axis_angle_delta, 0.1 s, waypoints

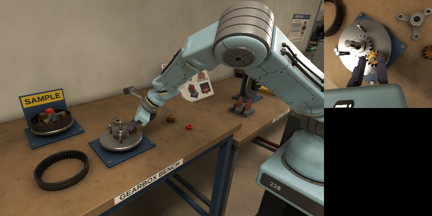R 419 -491 74, 48 -42 -77, -66 -75 0, 28. Base. Camera 741 65 431, -58 -70 -42, -77 64 1

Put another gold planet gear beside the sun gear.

position: -0.7 -0.1 1.5; rotation: 0.46 0.33 -0.82 0.3
base: 0.1 0.0 0.0
